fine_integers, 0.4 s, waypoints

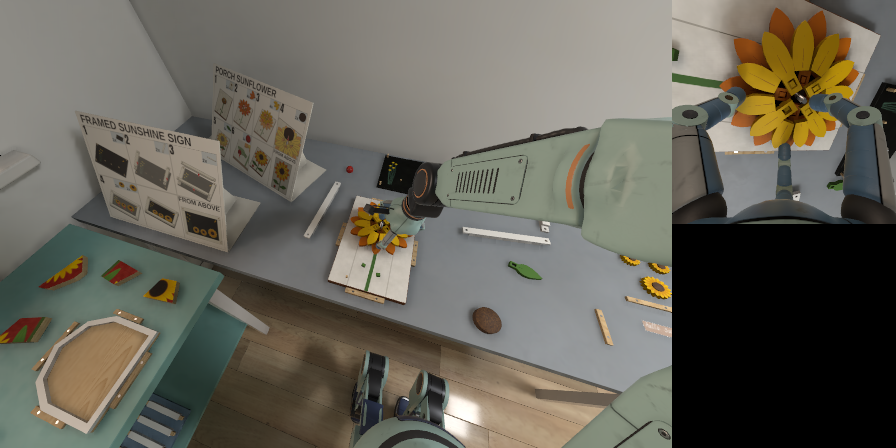R 425 198 52, 21 20 -96, 95 -27 15, 84, tips 0 -56 147, 35 20 146, -47 28 147. Base. Camera 58 233 574, 53 18 -83, 32 -95 0
42461,19847,5195,-24407,-18752,-4510,8445,0,-5575,14672,3484,2048,14602,-4684,2789,14656,0,0,0

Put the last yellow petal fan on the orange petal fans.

42468,19844,5004,-24409,-18751,-4507,9093,0,-5921,14651,3955,2277,14598,-5002,3003,14617,2,4,0
